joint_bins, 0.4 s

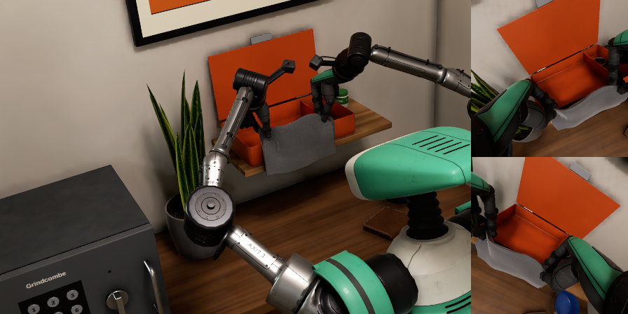R joints 140 39 -91 87 92 -84 58, 574 -117 323, 3 17 -99, 100 -8 2, 0, tips 17 25 123, 22 42 122, 5 39 120, -10 43 56, -22 42 51. L joints 133 30 -84 78 95 -79 54, 591 35 321, -3 -29 -96, -100 8 0, 0, tips 15 -37 123, 25 -51 126, 5 -53 121, -10 -43 56, -22 -42 51. Torso joints 170. Base. Camera -691 766 1075, 78 -39 -48, -50 -86 -11

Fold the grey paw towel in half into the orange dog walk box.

113 110 123 88 120 149 104 0 128 128 128 128 128 128 128 128 128 128 128 128 128 128 128 117 104 123 79 123 145 101 0 128 128 128 128 128 128 128 128 128 128 128 128 128 128 128 128 128 128 128
